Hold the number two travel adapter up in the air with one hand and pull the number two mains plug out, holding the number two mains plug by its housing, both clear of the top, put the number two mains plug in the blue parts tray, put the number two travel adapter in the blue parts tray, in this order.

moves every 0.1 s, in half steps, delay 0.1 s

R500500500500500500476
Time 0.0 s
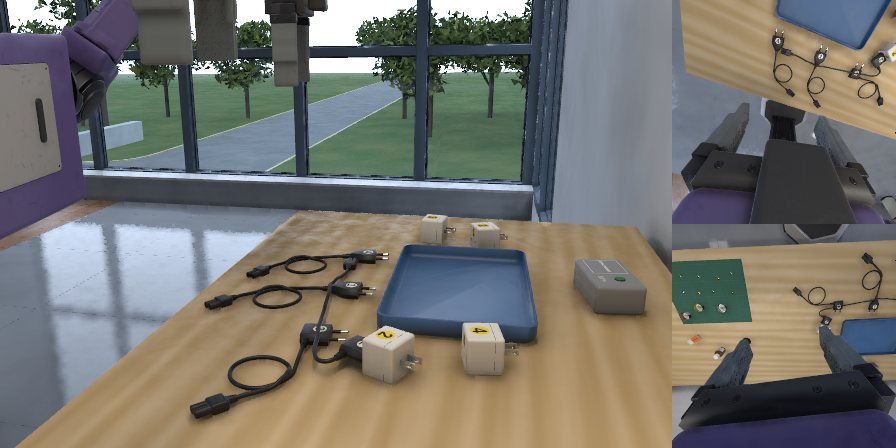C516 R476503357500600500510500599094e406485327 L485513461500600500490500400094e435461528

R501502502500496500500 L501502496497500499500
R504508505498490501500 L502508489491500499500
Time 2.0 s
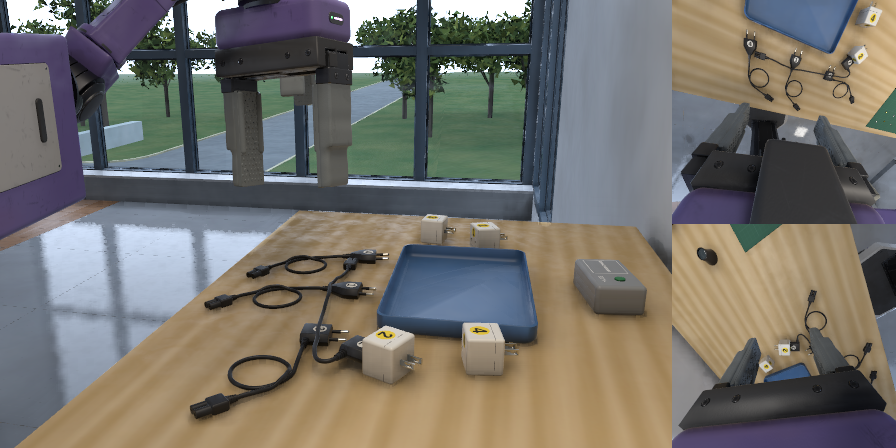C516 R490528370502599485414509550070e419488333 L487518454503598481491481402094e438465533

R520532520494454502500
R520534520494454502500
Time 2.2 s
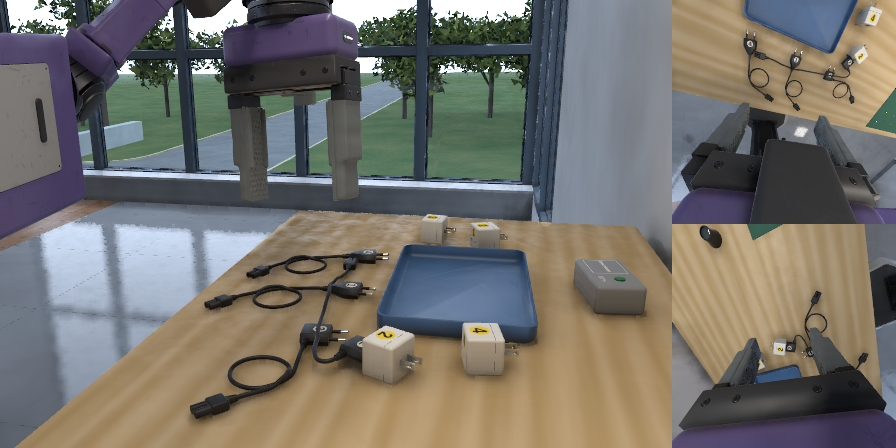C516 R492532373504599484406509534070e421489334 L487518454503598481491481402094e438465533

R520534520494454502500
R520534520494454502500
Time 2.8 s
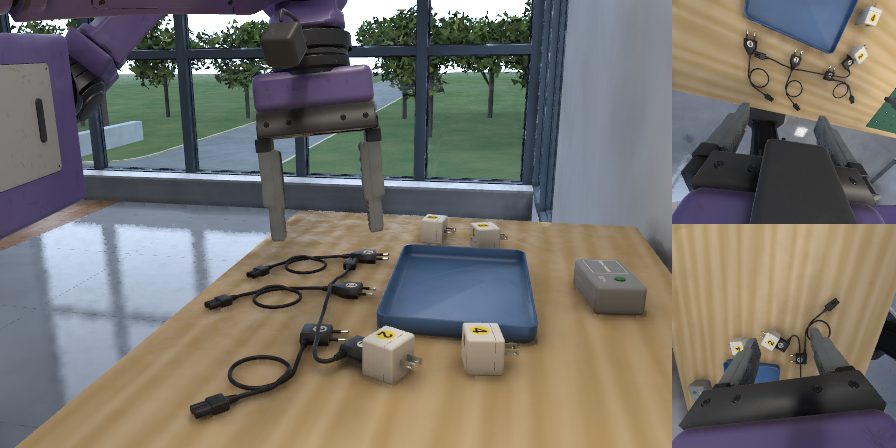C516 R497541378509598481401508491070e426491337 L487518454503598481491481402094e438465533

R520534520496454501500
R522532520494454502500
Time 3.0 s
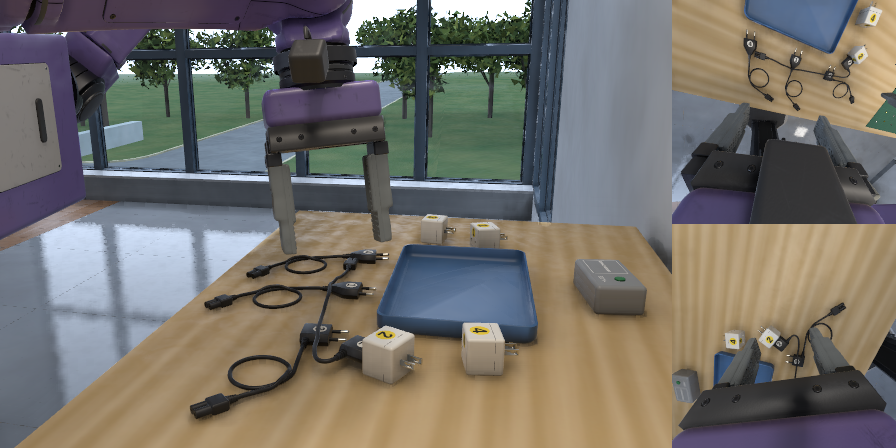C516 R499543379511598481402507480070e426491338 L487518454503598481491481402094e438465533

R521534522494454502500
R521534522494454502500
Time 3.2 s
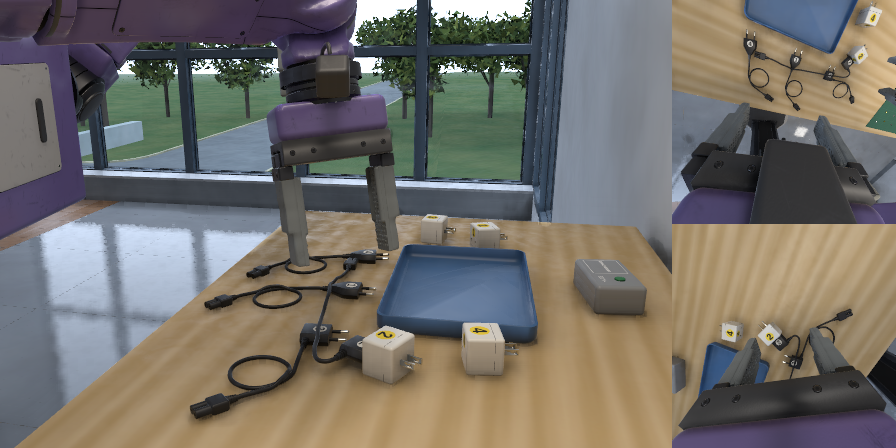C516 R501546381512597481406505467070e428492339 L487518453503598481491481402094e438465533

R521534522494454502500
R520534520494454500500
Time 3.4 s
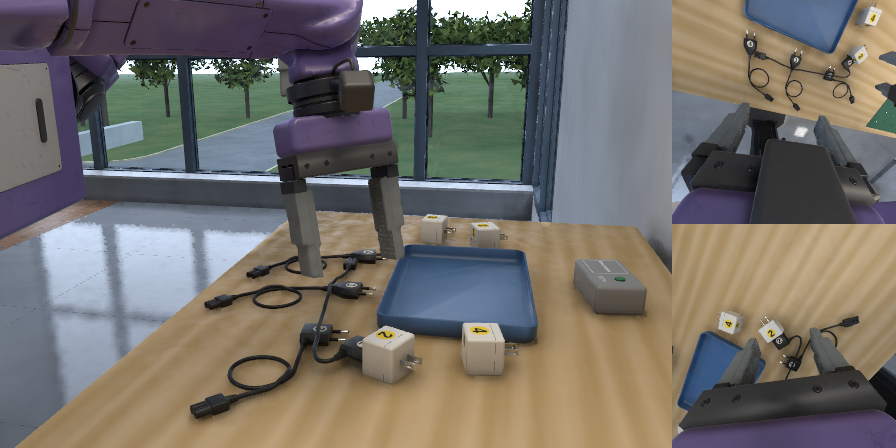C516 R503549383514597481412504453070e429493340 L487518454503598481491481402094e438465533

R520534520494454500500
R520532520496456501500
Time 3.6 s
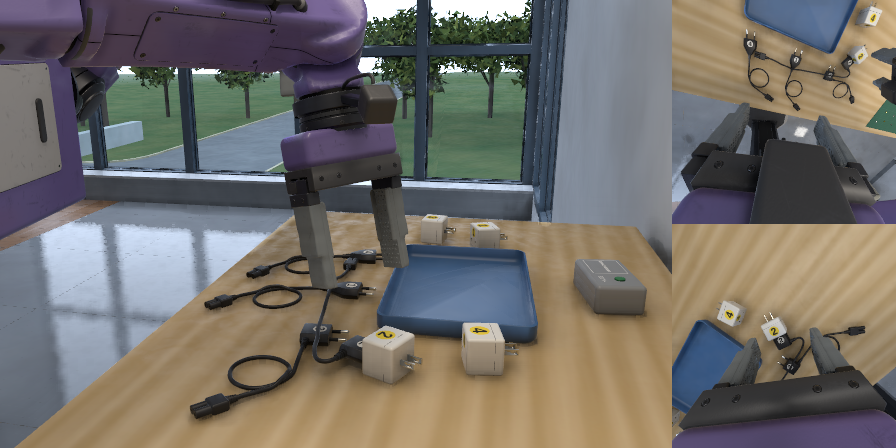C516 R504552385517597482419503441070e431494341 L487518454503598481491481402094e438465533

R517528519496462501500
R514522514496470501500
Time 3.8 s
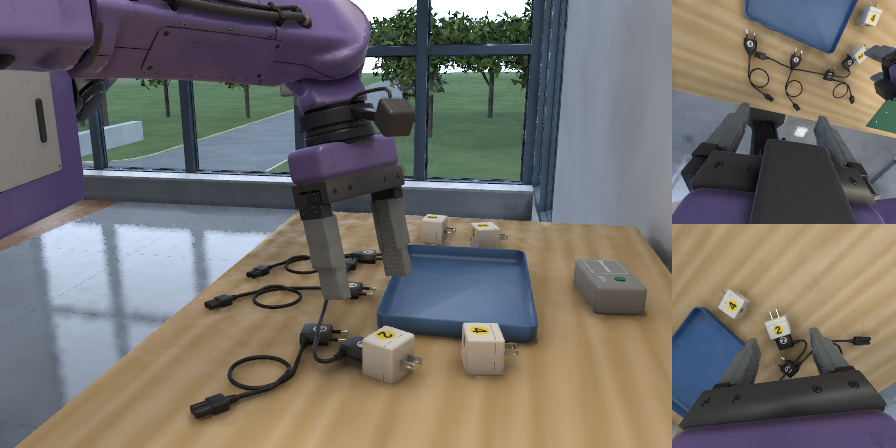C516 R506555387518597483428501431070e432495342 L487518454503598481491481402094e438465533

R508514510498482501500
hold
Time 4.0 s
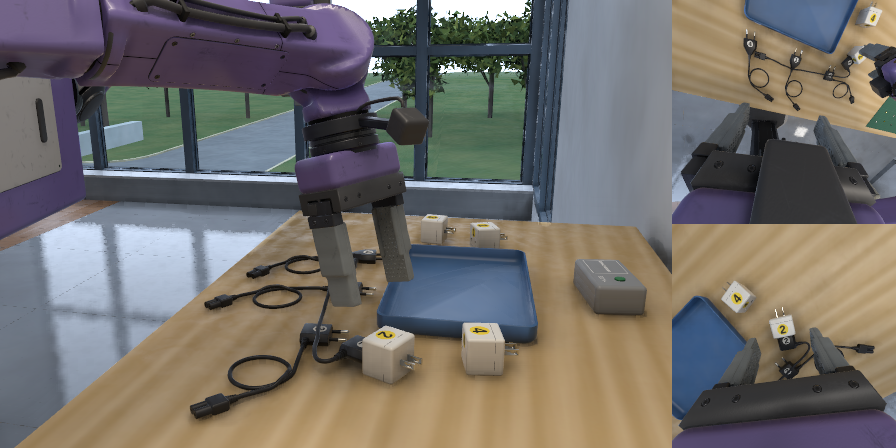C516 R508558388519597483435500424070e433496343 L487518454503598481491481402094e438465533

R501500502500498500500
hold
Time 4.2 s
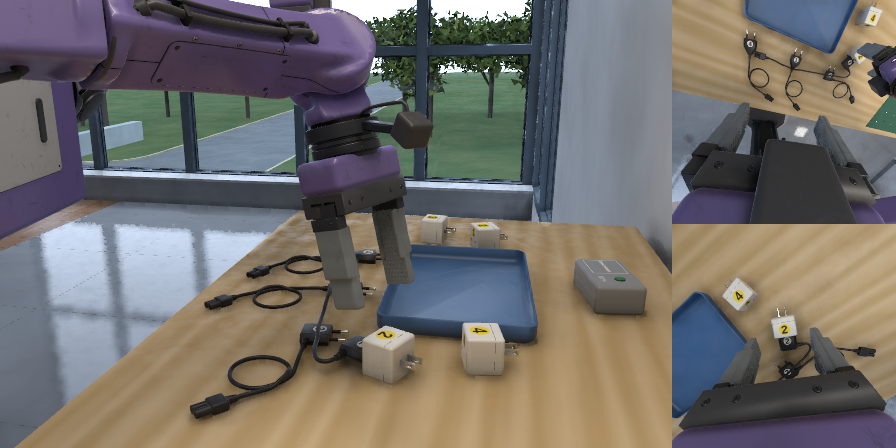C516 R508558388520597483436500423070e433496343 L487518454503598481491481402094e438465533

hold
R503514497
R506532494500498500500
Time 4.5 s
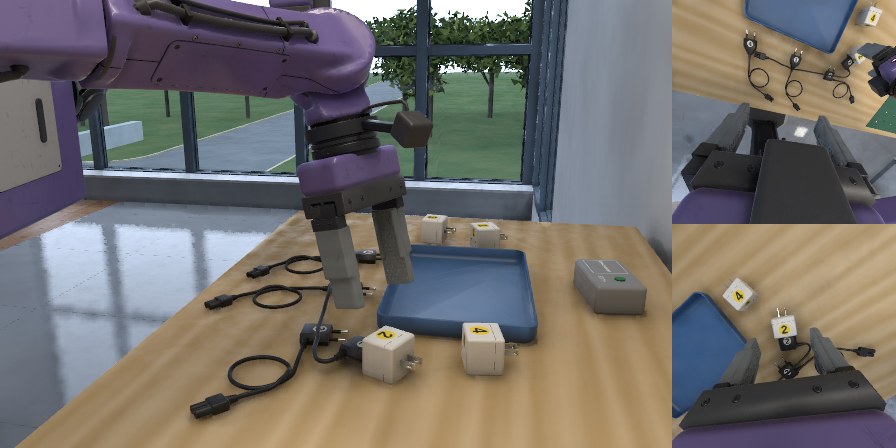C516 R508558388520597483436500423070e433496343 L487518454503598481491481402094e438465533

R509554488
R512566487
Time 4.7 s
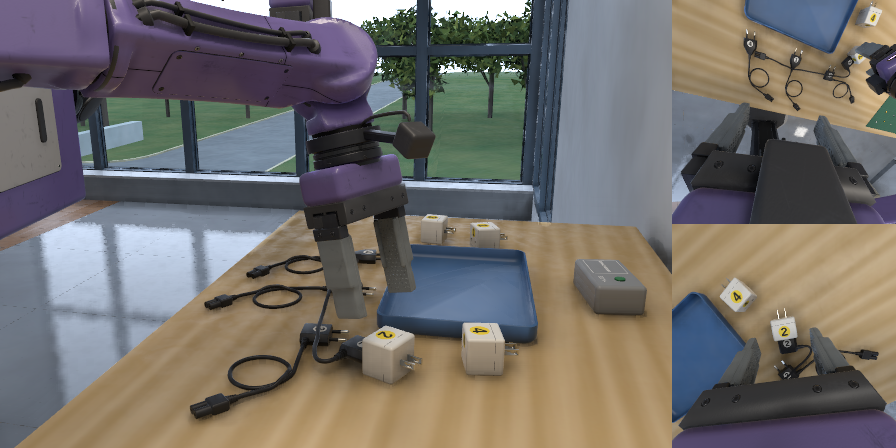C516 R508561388520597483436500423070e434497343 L487518454503598481491481402094e438465533

R511562488
R508550493
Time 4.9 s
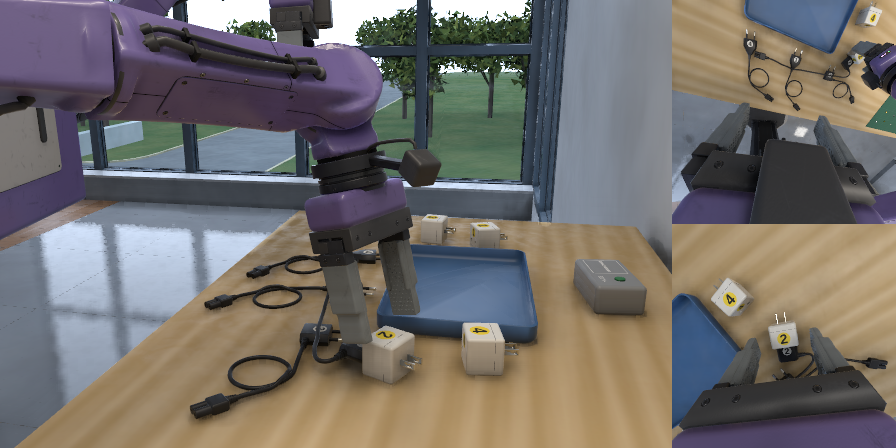C516 R510568386519597483437499423070e435501343 L487518454503598481491481402094e438465533

R505526496
hold
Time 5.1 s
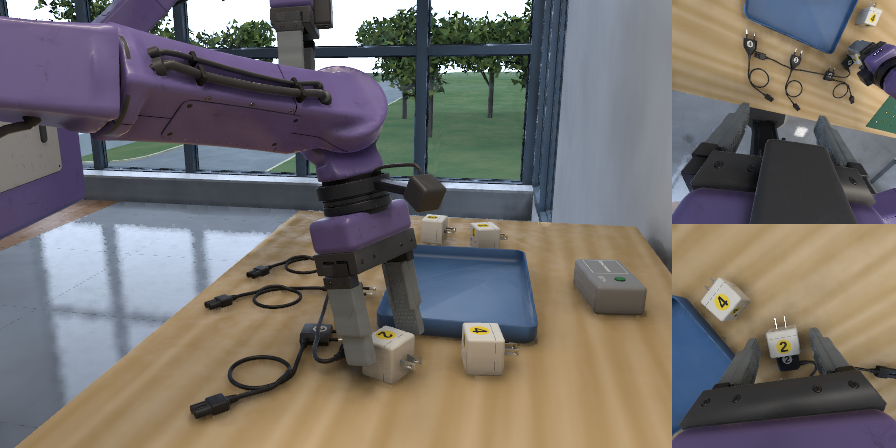C516 R510571386519597483437499423070e435502343 L487518454503598481491481402094e438465533

hold
R500500500500500500460
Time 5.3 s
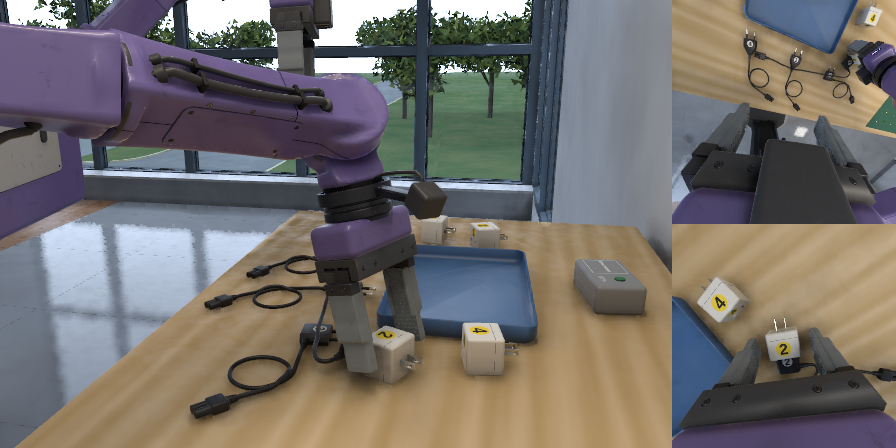C516 R510572386520597483437500423070e435503343 L487518454503598481491481402094e438465533

R500500500500500500460
R500500500500500500460
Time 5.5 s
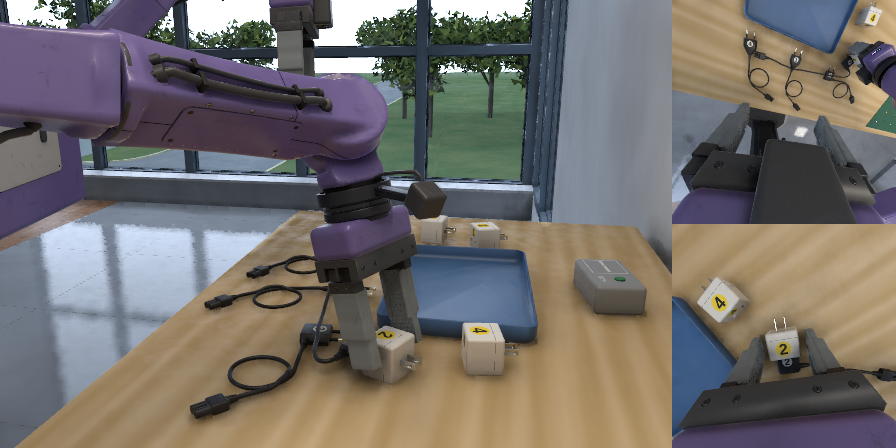C516 R510572386520597483437500423043e435503343 L487518454503598481491481402094e438465533

R500500500500500500490
R500500500500500500490
R500500500500500500490
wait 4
R498480501502500499500 L503506490494500500460
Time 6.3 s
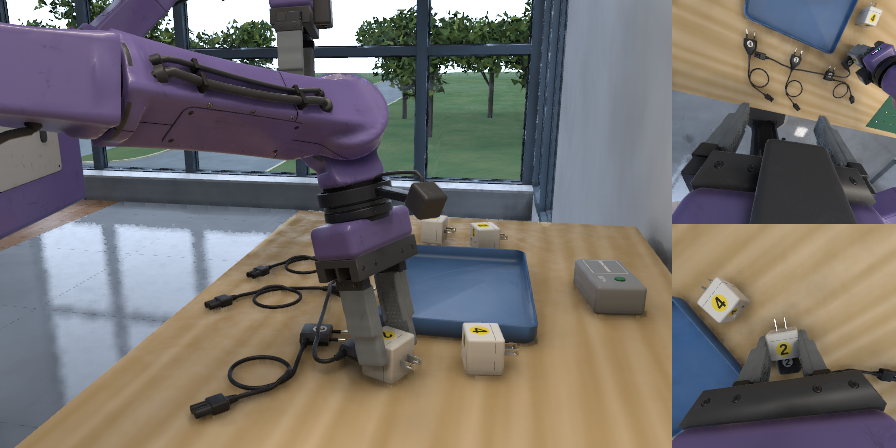C516 R510572386520597483437500423039e435503343 L487518454503598481491481402094e438465533

R499458504503498497500 L506514481485498499460
R498428518513490493500 L511526464471498497462e519532525
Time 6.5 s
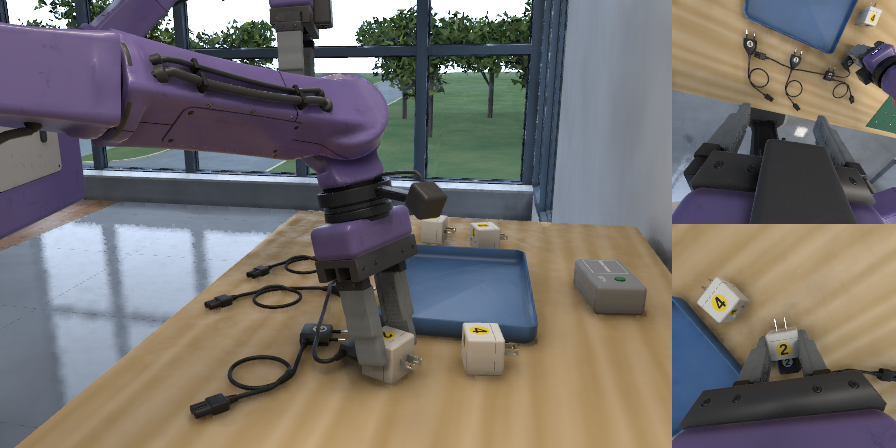C516 R510571386520597484437500423039e435503343 L487518453503598480491480402076e438466533

R497412533522480490500 L513532453463498496500
R495406546529474487500 L517536445456498495500
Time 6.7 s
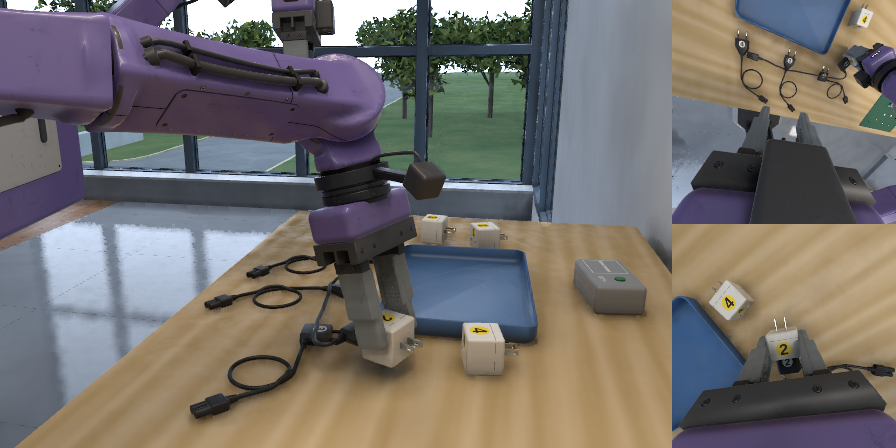C516 R510564387522597488439504421039e432500341 L489521449503596471491471405038e441470536

R495412551533472486500 L517536441454498495500
R495426551535470485500 L519536440451498494500
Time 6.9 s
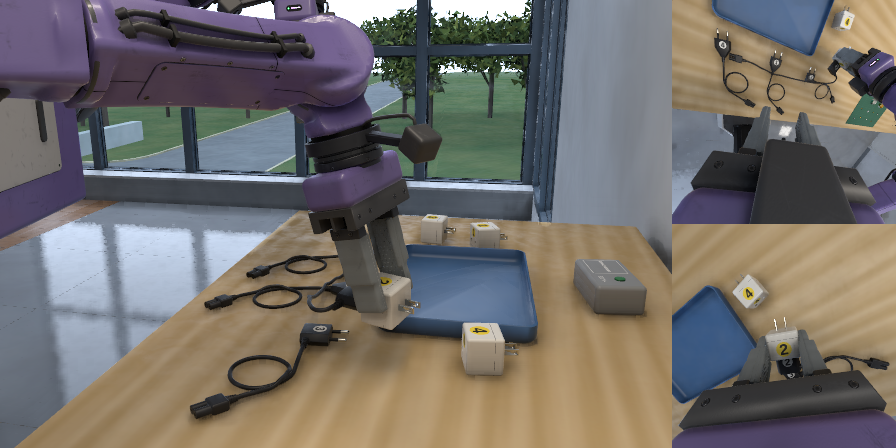C516 R510557390526596496445512418039e431499339 L490523446504592461491462408038e442472537

R495440551535470485500 L519534440451498494500
R494458549534470483500 L519534440451498494500
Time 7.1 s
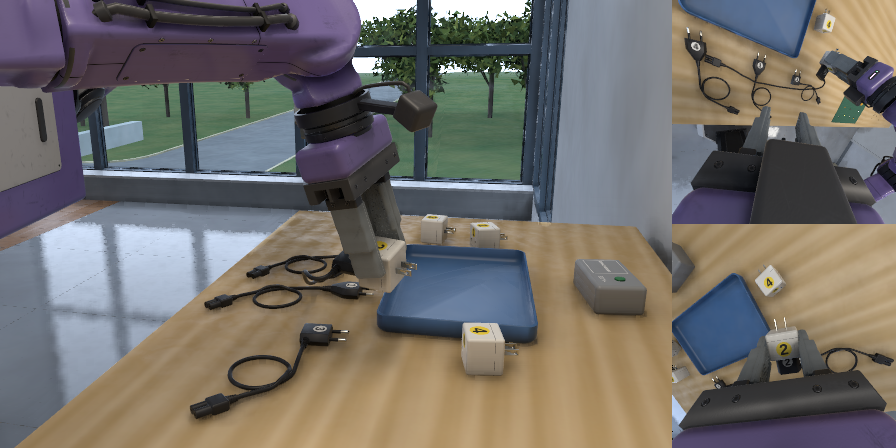C516 R509549396531594512455525414039e427500335 L492527439506584446491446416038e445478541

R492472550534472483500e480538473 L517534441451496494500e526568520
R492484550535472485500 L518536438451496494500
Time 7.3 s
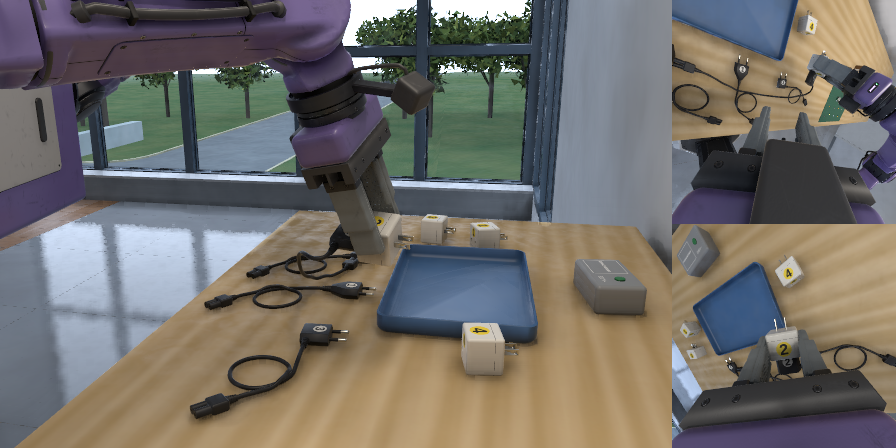C516 R509546399533592521462533414039e426501334 L493529435508577437491438422038e446481542

R491490548533472486500 L518538438456498495500
R493494541528476488500 L517536441467498497500
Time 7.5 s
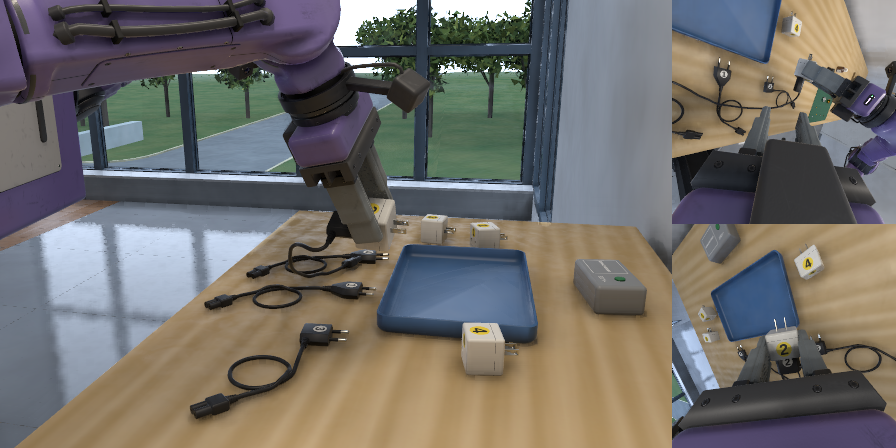C516 R508544405535586536474546415039e424506331 L495533428510565424490425435038e450490543

R495496527520482491500 L512534449
R497498516513490495500 L504522464491498499500
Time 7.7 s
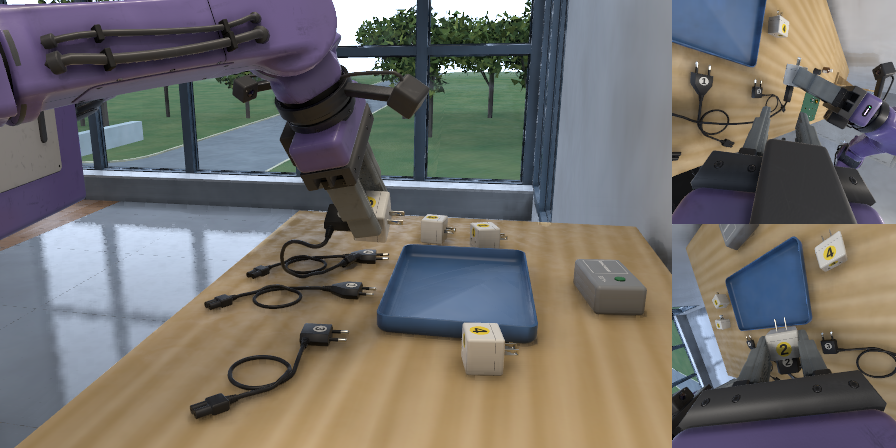C516 R508543409536582546482554418039e423509330 L496537423510557419490419442038e452494541

R496498506506496498500
L501502496497500499500
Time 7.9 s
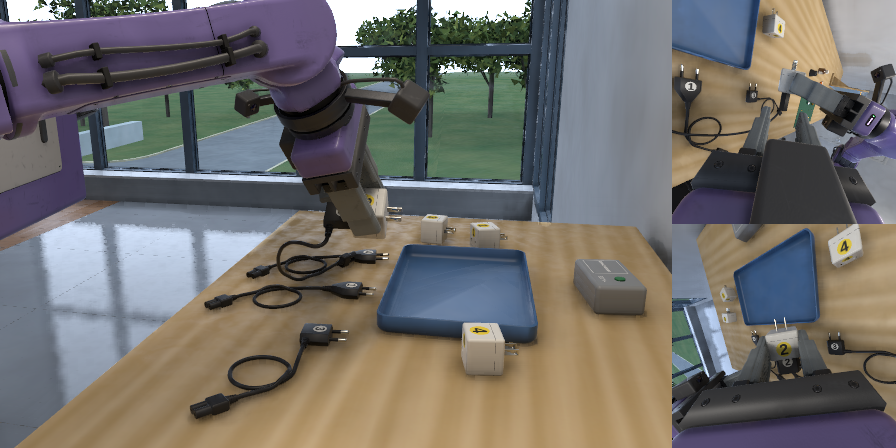C516 R507543410535580549485557419039e423509330 L497539421511556418490418443038e453494540

hold
hold
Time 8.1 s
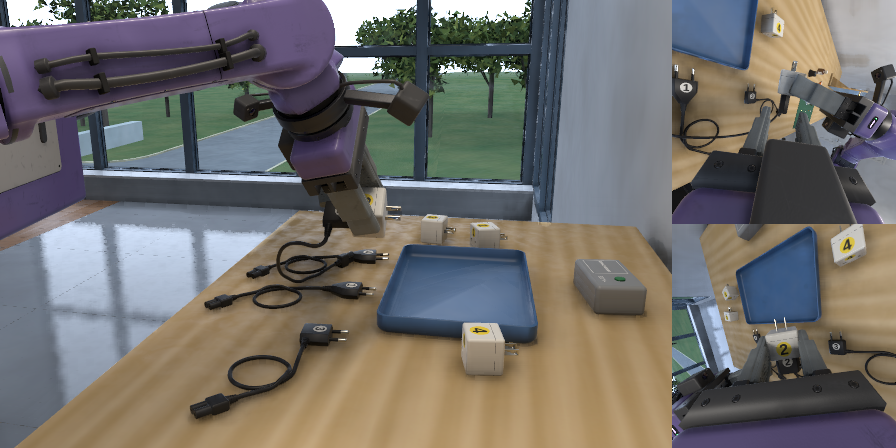C516 R507543410536579550485557420039e423509330 L497539420511555417490418444038e453495539

L501506491
L503514480
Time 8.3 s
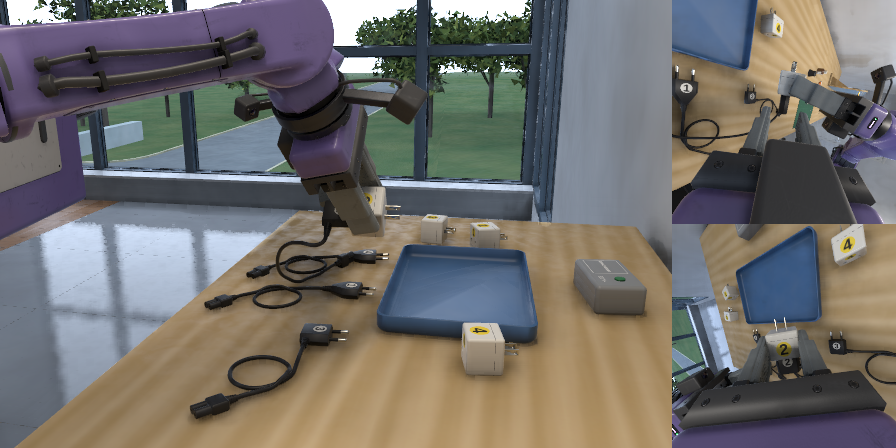C516 R507543410536579550485557419039e423509330 L497539420511555417490418444038e453495539

R500500500 L504524464
L506528457
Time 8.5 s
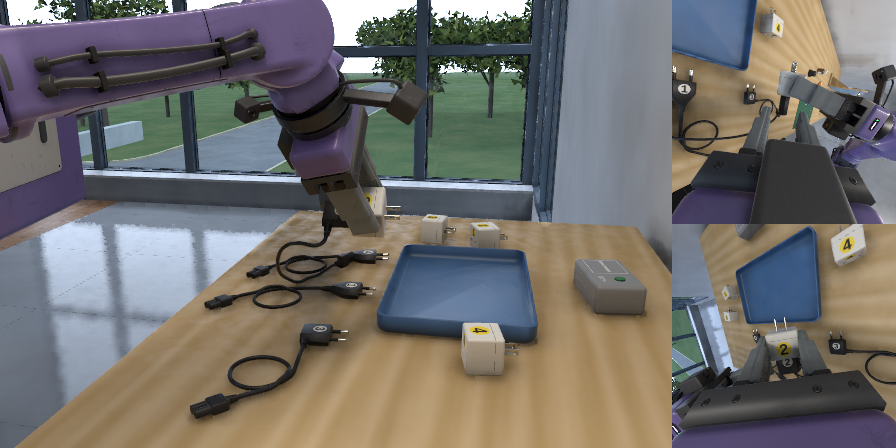C516 R507543410536579550485557419039e423509330 L497540419511555417490418444038e454495538

L505528460
L504522469
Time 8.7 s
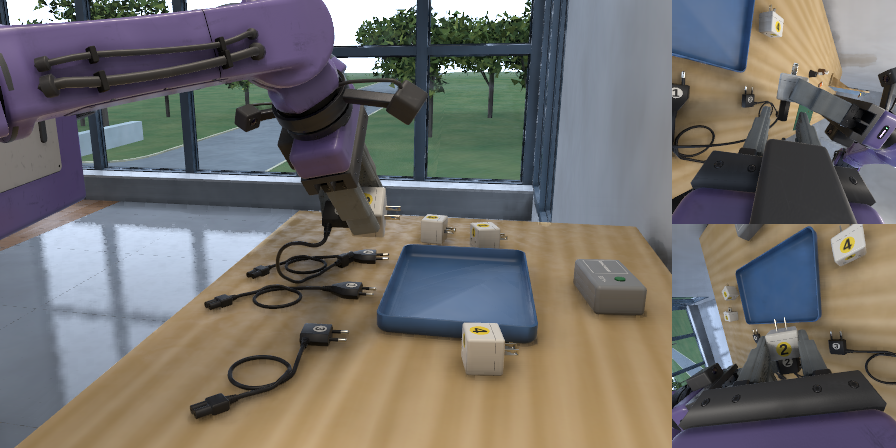C516 R507543410536579550485557419039e423509330 L498543414511555417490418444038e457496533

L502512482499500498500
hold
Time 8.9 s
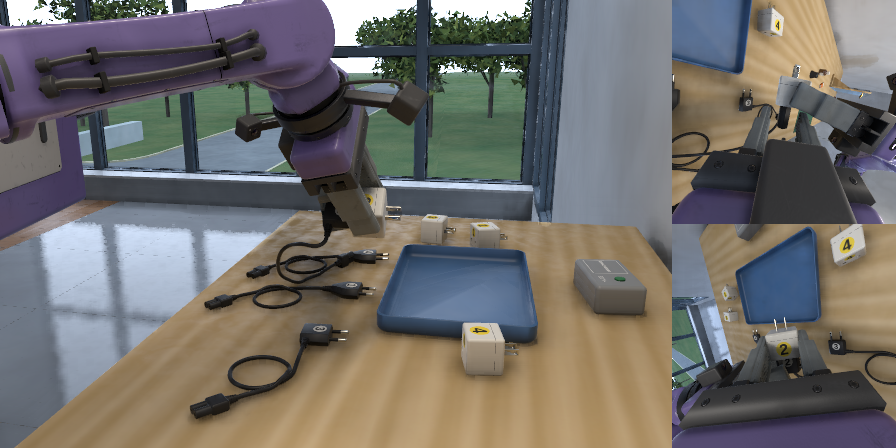C516 R507543410536579550485557419039e423509330 L498545411511555417490418444038e457496531

hold
L498500501500500500462
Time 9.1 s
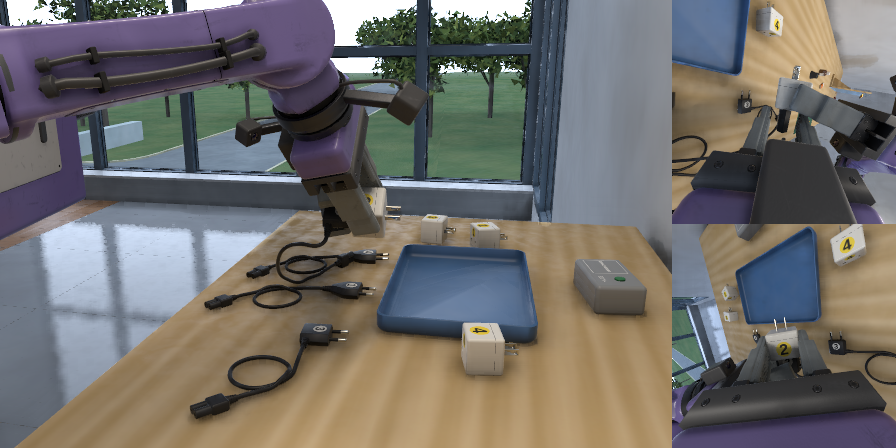C516 R507543410536579550485557419039e423509330 L498545411511555417489418444038e457497531

hold
hold
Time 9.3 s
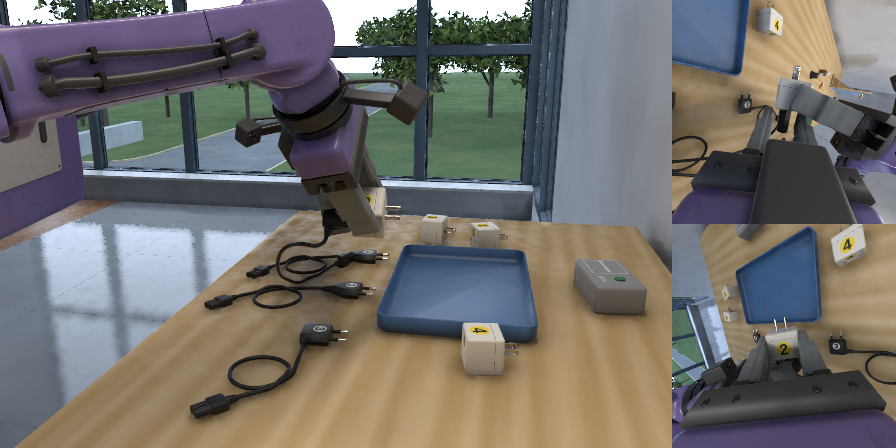C516 R507543410535579550485557419039e423509330 L498545411511555417489418444013e457496531

hold
hold
R505498496499500498500 L496502499500502500500
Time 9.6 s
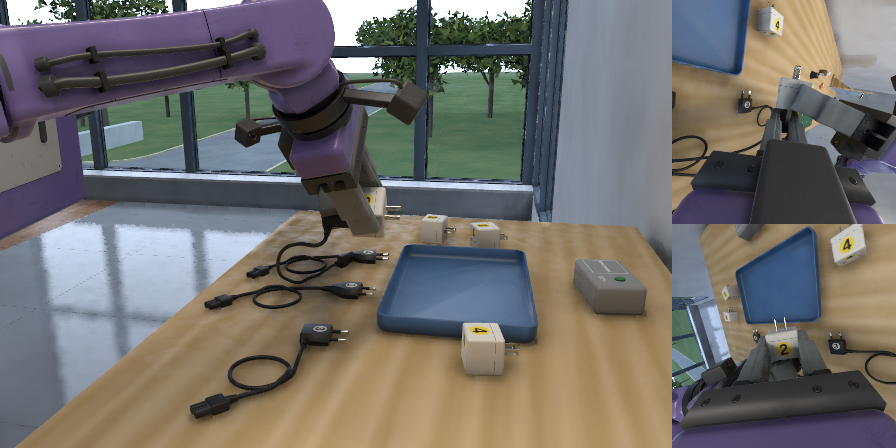C516 R507543410535579550485557419039e423509330 L498545411511555417489418444013e457496531

R511496494501502496500 L490504497503504501500
R516494490500502494500 L486506496
R517492488499504492500 L479508495503506503500
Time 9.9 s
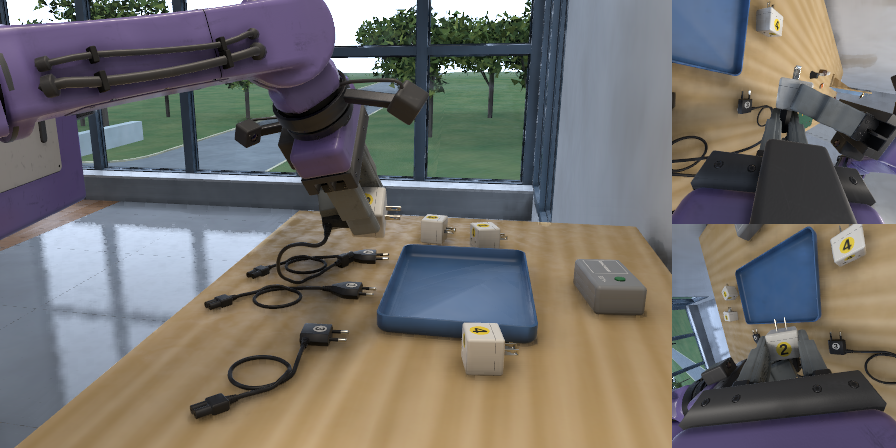C516 R507543410535579550485557419039e423509330 L498545411511555417489418444013e457496530

R517492490 L470508498
L464508500e497500510
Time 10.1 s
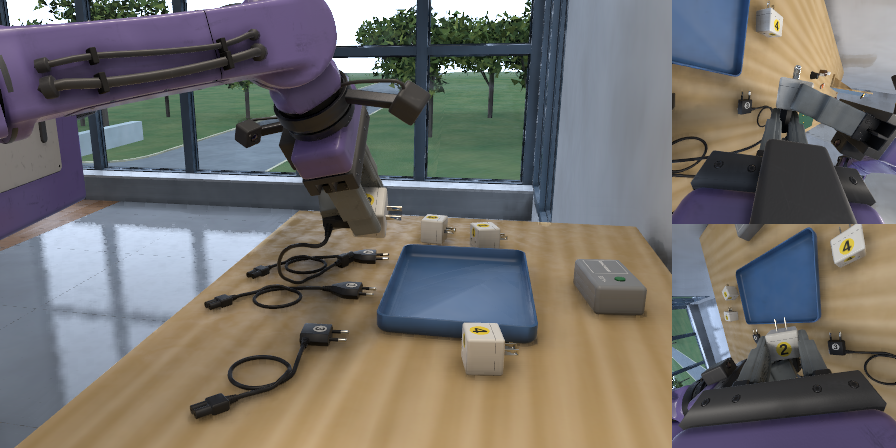C516 R507543409535579550485557419039e423509330 L498545410511555418489418444013e458496530

R515492495499504492500 L462508505e497500510
L472504506
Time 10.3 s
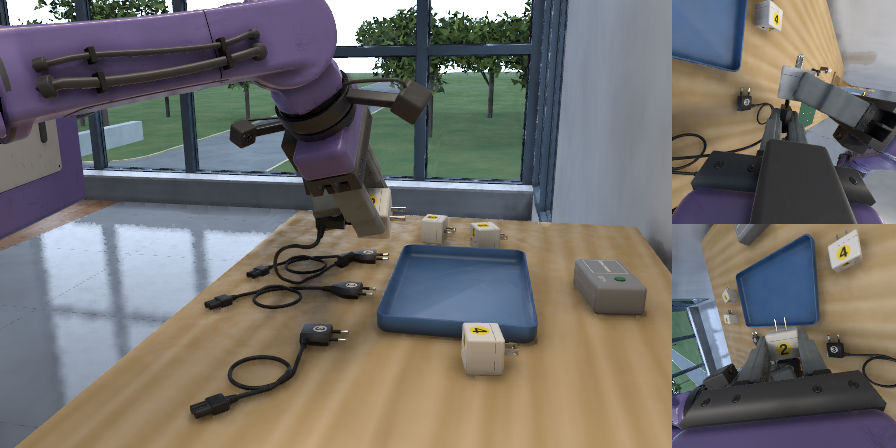C516 R509543408538579549485557419039e423509330 L495546410509556418488419443013e457496530

L476500504
L476498504
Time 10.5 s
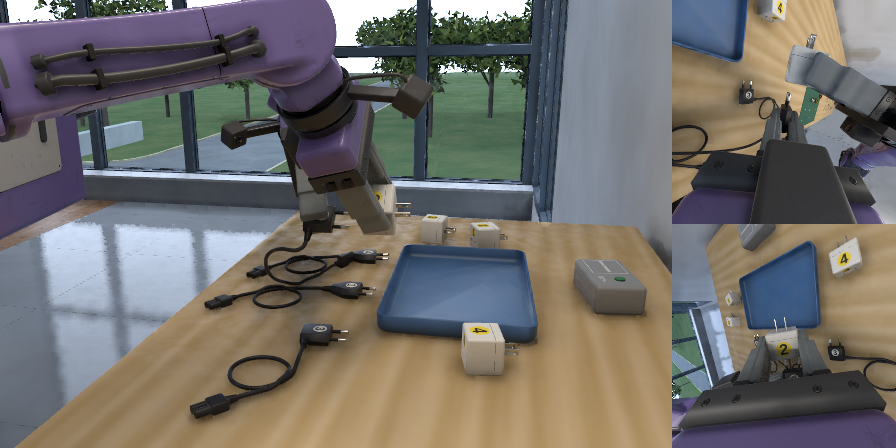C516 R510542408539578549486557419039e423509330 L492546411508556418488419443013e457496531

hold
L490500501
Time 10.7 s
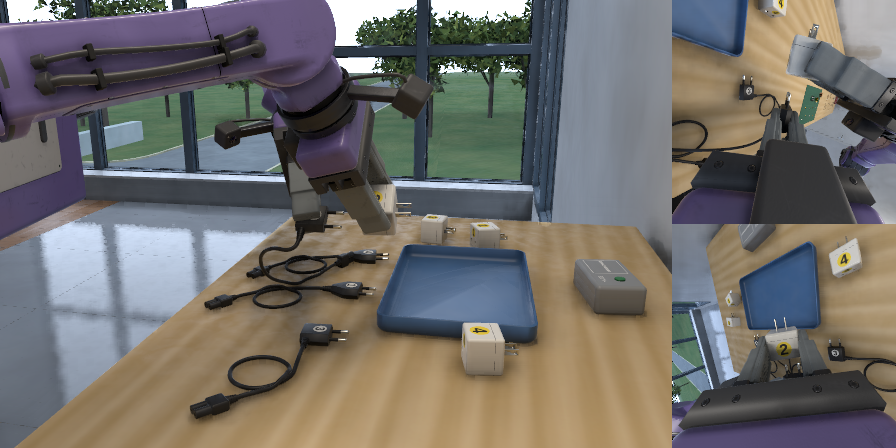C516 R510542408540578548486557419039e423509330 L490546411508556418489419443013e456494532

L498500501
hold
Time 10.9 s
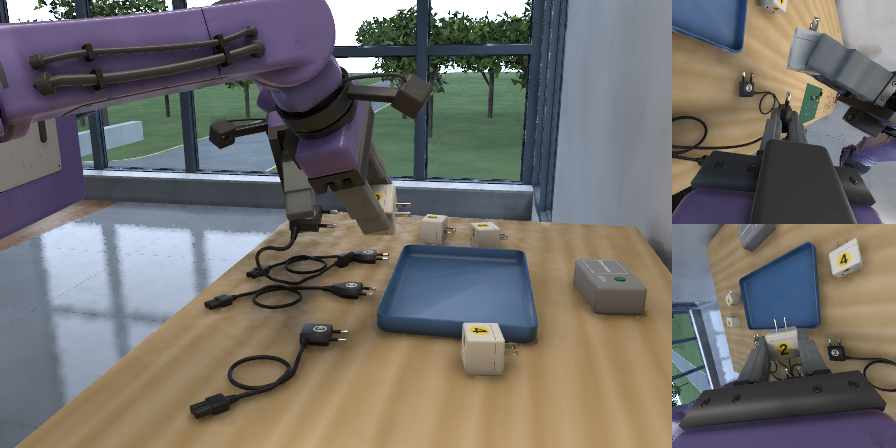C516 R510542408540578549486557419039e423509330 L489546411508556418488419443013e456494532

hold
L510500516500494500500
